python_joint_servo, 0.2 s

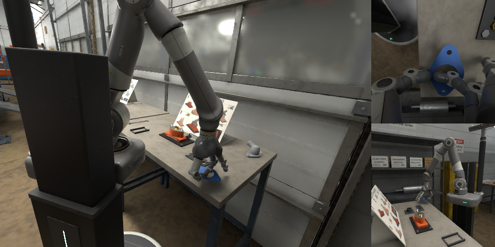R joints 71 10 -7 137 -3 36 -61, 148 -353 32, 4 -3 -100, 85 -52 5, 4, tips 0 -17 158, 30 105 171, 0 11 160, -30 108 170. Torso joints 715. Base. Camera -426 -398 435, 92 22 -31, 26 -96 8
arm.servo_j([1.242, 0.171, -0.115, 2.392, -0.059, 0.628, -1.057])
arm.gripper.move(0.004)
arm.move_thumb(0.000, -0.017, 0.158)
arm.move_index(0.030, 0.105, 0.171)
arm.move_middle(0.000, 0.011, 0.160)
arm.move_ring(-0.030, 0.108, 0.170)
torso.move(0.715)
base.move(0.000, 0.000, 0.000)

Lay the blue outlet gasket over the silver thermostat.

arm.servo_j([1.167, 0.065, -0.102, 2.402, -0.146, 0.729, -0.946])
arm.gripper.move(0.000)
arm.move_thumb(0.000, -0.014, 0.157)
arm.move_index(0.030, 0.100, 0.174)
arm.move_middle(0.000, 0.006, 0.158)
arm.move_ring(-0.030, 0.106, 0.171)
